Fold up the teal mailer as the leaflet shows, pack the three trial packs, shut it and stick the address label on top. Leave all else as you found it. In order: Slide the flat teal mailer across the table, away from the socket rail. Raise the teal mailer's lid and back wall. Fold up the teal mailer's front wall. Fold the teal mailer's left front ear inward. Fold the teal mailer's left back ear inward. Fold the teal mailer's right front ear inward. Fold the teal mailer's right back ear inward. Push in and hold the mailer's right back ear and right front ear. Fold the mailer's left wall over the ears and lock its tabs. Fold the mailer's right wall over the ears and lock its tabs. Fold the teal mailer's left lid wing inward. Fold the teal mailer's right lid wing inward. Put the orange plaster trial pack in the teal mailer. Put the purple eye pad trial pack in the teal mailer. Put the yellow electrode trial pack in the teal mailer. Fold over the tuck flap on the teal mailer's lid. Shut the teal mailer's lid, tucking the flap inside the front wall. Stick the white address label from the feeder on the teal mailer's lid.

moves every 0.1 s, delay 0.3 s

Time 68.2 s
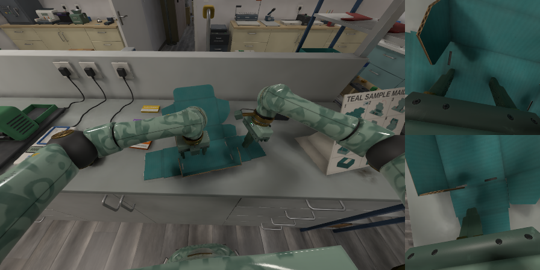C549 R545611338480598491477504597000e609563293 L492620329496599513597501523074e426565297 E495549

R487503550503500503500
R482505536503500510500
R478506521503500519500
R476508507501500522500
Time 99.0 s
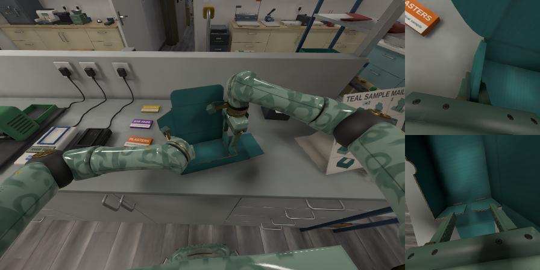C549 R527603340496600499474500597072e593556306 L477618327485583554596500526009e413574289 E495549

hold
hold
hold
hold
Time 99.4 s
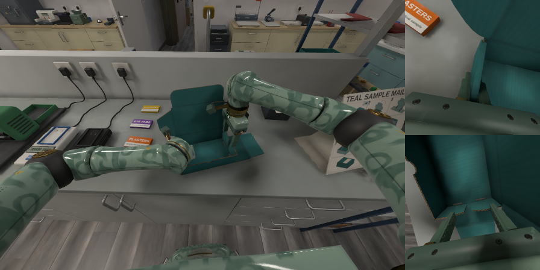C549 R527603340496600499474500597072e593556306 L477618327485583554596500526009e413574289 E495549

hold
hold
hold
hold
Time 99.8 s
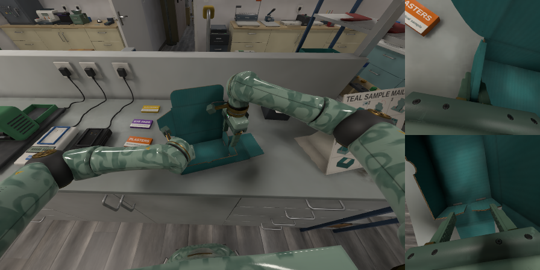C549 R527603340496600499474500597072e593556306 L477618327485583554596500526009e413574289 E495549

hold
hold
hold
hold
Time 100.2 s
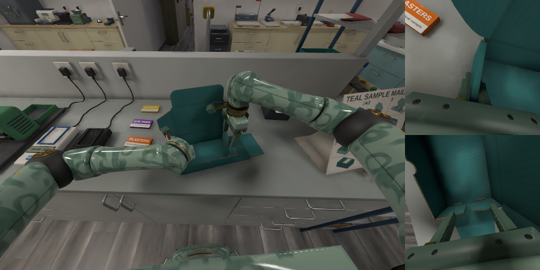C549 R527603340496600499474500597072e593556306 L477618327485583554596500526009e413574289 E495549

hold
R501503497 L499506503
R502496495 L500500503
R507491489499501499500 L500498503
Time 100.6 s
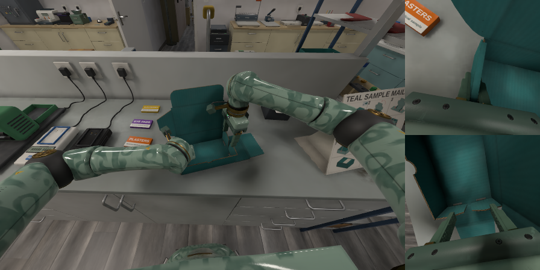C549 R527603340496600499474500597072e593556306 L477618327485583554596500526009e413574289 E495549

R513489483500504499485
R521494483500515500500 L498499501502501500500
R526498490500526500480 L496500502501503500500
R529502496500531499500 L494501504500506500500
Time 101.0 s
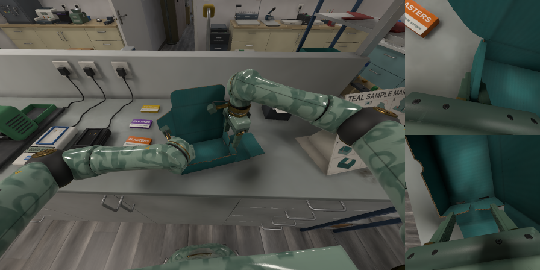C549 R529600336497600498474501597074e595554304 L477618327485583554596500526009e413573288 E495549

R529505499500531498486 L493501505501507500500
R528505500500531498500 L493500504501506500500
R529506502500531499486 L495501503501505500500
R529507504500532499500 L497503502
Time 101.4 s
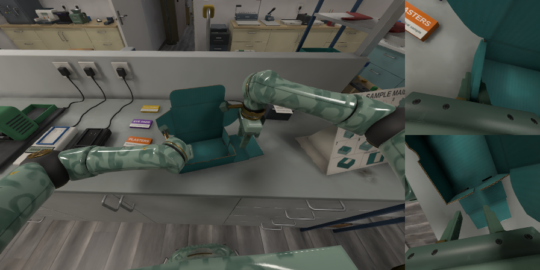C549 R539599332497600500506500600045e606550299 L475617328487582556598500522009e411573287 E495549

R528509505500531499490 L499505500
R525511508500531499500
R522514511500531498495 L499505500
R518518511500531498500
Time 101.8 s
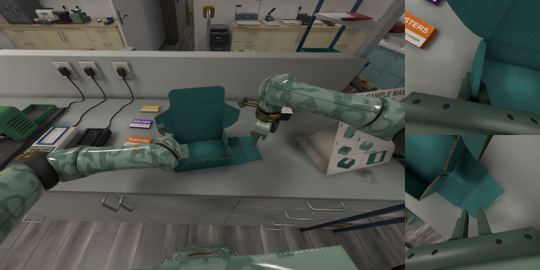C549 R551602333499600501551500586017e614548294 L473618330491582556599500515009e407572286 E495549

R514522509501531498500
R509523506501531499500
R504522503501529499500
R501517502501520499500
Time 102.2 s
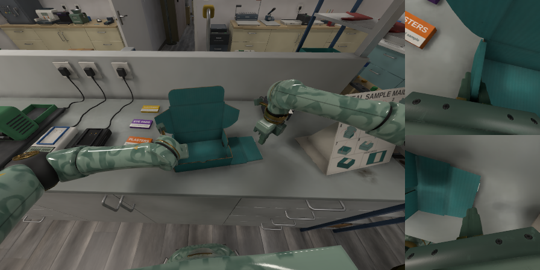C549 R561608337501600500584499554000e617549291 L473618330491583556599500515009e407572286 E495549

R501513500500509499500
R500508500500502500500
R500505500
R500504500
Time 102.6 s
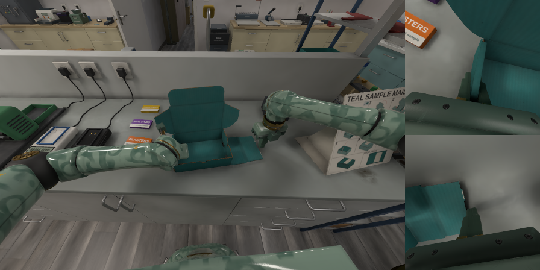C549 R564617339503600500599497517000e616552291 L473618330491583556599500515009e407572286 E495549

R500504500
hold
hold
hold
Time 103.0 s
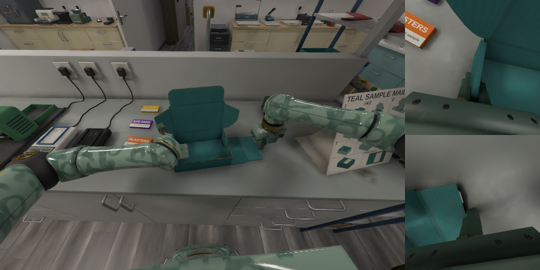C549 R564619340502600501599497515000e616553291 L473618330491583556599500515009e407572286 E495549

hold
hold
hold
hold
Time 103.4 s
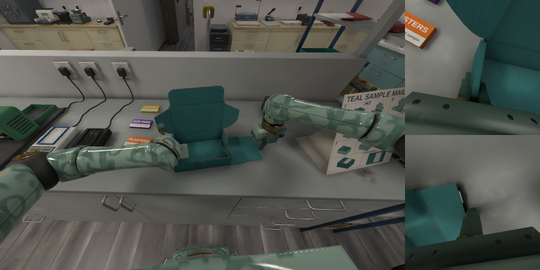C549 R564619340502600501599498515000e616553291 L473618330491583556599500515009e407572286 E495549

hold
hold
hold
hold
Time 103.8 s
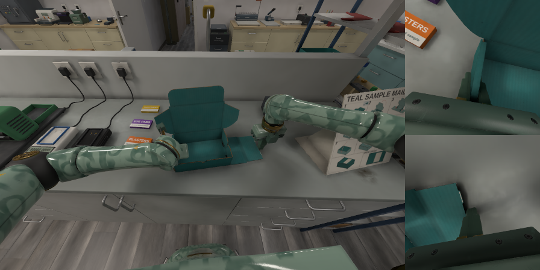C549 R564619340502600501599498515000e616553291 L473618330491583556599500515009e407572286 E495549

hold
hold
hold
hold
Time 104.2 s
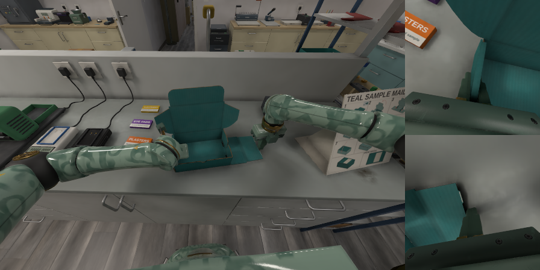C549 R564619340502600501599498515000e616553291 L473618330491583556599500515009e407572286 E495549

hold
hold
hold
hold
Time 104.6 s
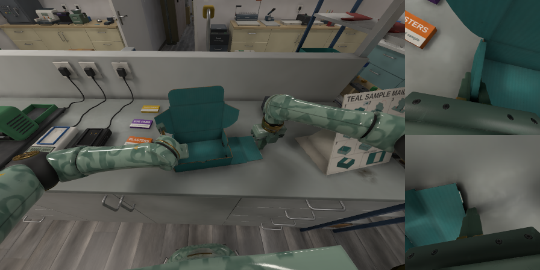C549 R564619340502600501599498515000e616553291 L473618330491583556599500515009e407572286 E495549

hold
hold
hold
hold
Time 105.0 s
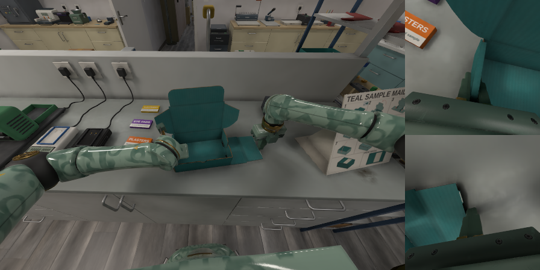C549 R564619340502600501599498515000e616553291 L473618330491583556599500515009e407572286 E495549

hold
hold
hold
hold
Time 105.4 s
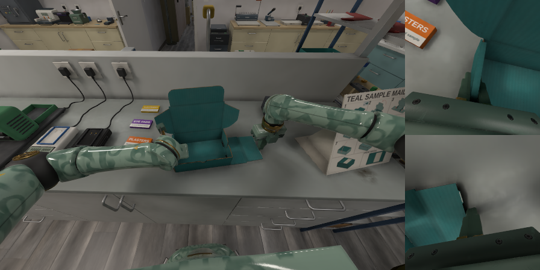C549 R564619340502600501599498515000e616553291 L473618330491583556599500515009e407572286 E495549

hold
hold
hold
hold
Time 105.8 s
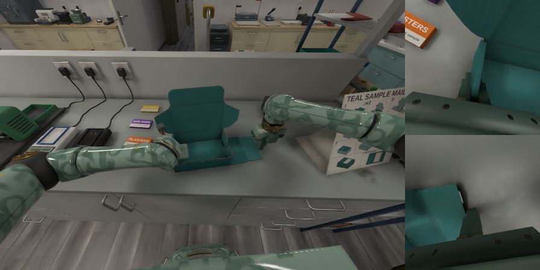C549 R564619340502600501599498515000e616553291 L473618330491583556599500515009e407572286 E495549

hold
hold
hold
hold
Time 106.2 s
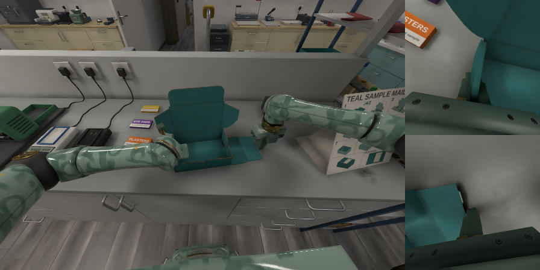C549 R564619340502600501599498515000e616553291 L473618330491583556599500515009e407572286 E495549

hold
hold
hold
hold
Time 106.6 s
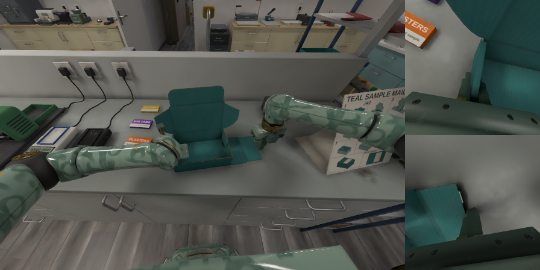C549 R564619340502600501599498515000e616553291 L473618330491583556599500515009e407572286 E495549

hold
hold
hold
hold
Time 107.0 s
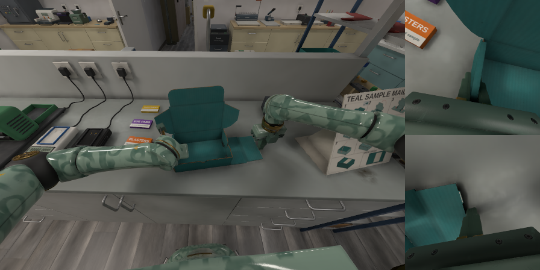C549 R564619340502600501599498515000e616553291 L473618330491583556599500515009e407572286 E495549

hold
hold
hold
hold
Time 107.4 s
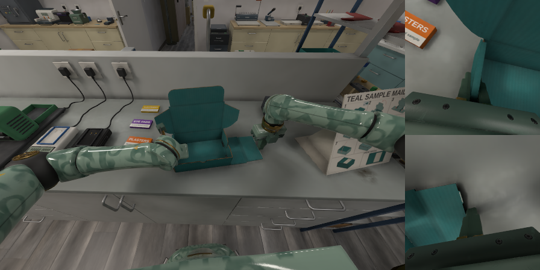C549 R564619340502600501599498515000e616553291 L473618330491583556599500515009e407572286 E495549

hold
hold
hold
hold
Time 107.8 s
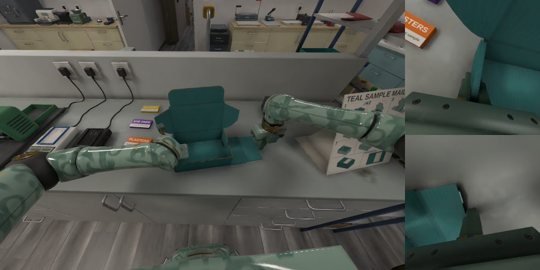C549 R564619340502600501599498515000e616553291 L473618330491583556599500515009e407572286 E495549

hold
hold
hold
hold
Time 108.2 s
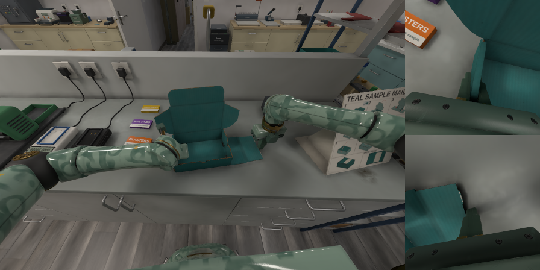C549 R564619340502600501599498515000e616553291 L473618330491583556599500515009e407572286 E495549

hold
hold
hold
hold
